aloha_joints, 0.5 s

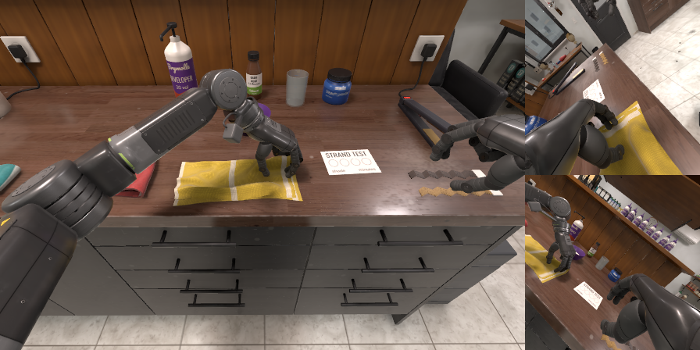R joints 140 96 -111 140 71 -56 38, 404 -292 1071, 42 12 -90, 87 24 43, 35, tips 15 22 124, 24 72 125, 6 72 126, -10 40 66, -21 39 60. L joints 82 14 -65 70 92 -75 -36, 544 -37 934, 0 -1 -100, -6 100 -1, 35, tips 15 -22 124, 24 -72 125, 6 -72 125, -10 -40 66, -22 -39 59. Torso joints 240. Base. Head 0 39. Camera 122 -2 1332, 72 0 -70, 0 -100 0
[1.438, 0.247, -1.137, 1.226, 1.608, -1.306, -0.631, 0.36, 0.015, -0.022, 0.124, 0.024, -0.072, 0.125, 0.006, -0.072, 0.125, -0.010, -0.040, 0.066, -0.022, -0.039, 0.059, 2.448, 1.677, -1.930, 2.449, 1.246, -0.970, 0.659, 0.37, 0.015, 0.022, 0.124, 0.024, 0.072, 0.125, 0.006, 0.072, 0.126, -0.010, 0.040, 0.066, -0.021, 0.039, 0.060, 0.240, 0.000, 0.000, 0.000, -0.002, 0.681]

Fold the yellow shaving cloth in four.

[1.423, 0.249, -1.140, 1.227, 1.601, -1.296, -0.638, 0.36, 0.015, -0.022, 0.124, 0.024, -0.071, 0.125, 0.006, -0.071, 0.125, -0.010, -0.040, 0.066, -0.021, -0.039, 0.059, 2.448, 1.676, -1.930, 2.449, 1.246, -0.970, 0.659, 0.37, 0.015, 0.022, 0.125, 0.024, 0.072, 0.125, 0.006, 0.072, 0.125, -0.011, 0.040, 0.066, -0.021, 0.039, 0.060, 0.240, 0.000, 0.000, 0.000, -0.002, 0.681]
